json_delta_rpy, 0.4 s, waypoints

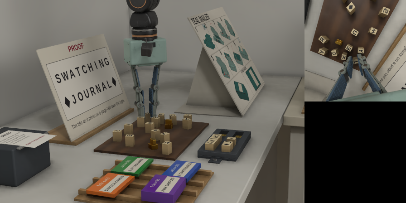R 603 63 42, 0 0 -100, 66 75 0, 17. Camera -37 1144 377, 49 -84 -24, -87 -49 -3

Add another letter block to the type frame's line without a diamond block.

{"arm": {"position": {"x": -1.0, "y": 0.5, "z": 29.8}, "rotation": {"roll": 0.0, "pitch": -0.1, "yaw": 6.7}, "grip": 0.08}}
